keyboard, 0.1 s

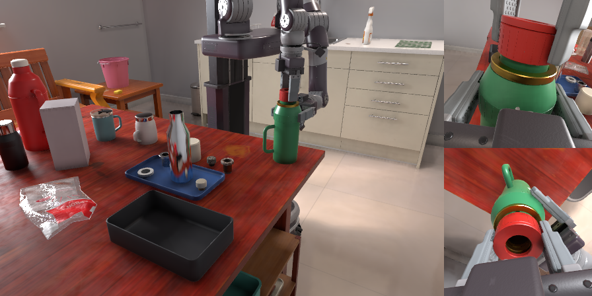R 207 280 1019, -1 100 0, -20 0 98, 58. L 206 346 1018, -65 0 -76, -76 0 65, 90. Base. Camera 1252, -1 41 91, 100 3 0

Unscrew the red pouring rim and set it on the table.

R> q13 x9 L> x11
